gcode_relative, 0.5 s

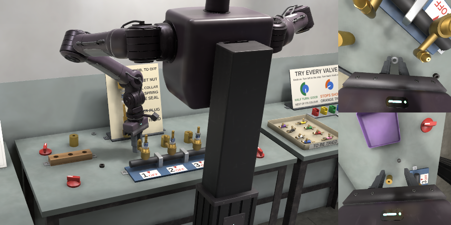R 365 -257 156, 0 0 -100, -100 10 0, 54. L 375 99 32, -10 -7 -99, -56 83 0, 20. Base. Camera -1121 741 896, 82 -42 -40, -43 -90 6

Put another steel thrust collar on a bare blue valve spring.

T2 G91 G1 X-35.7 Y-30.0 Z87.8 A0.0 B0.0 C0.0 S15.0
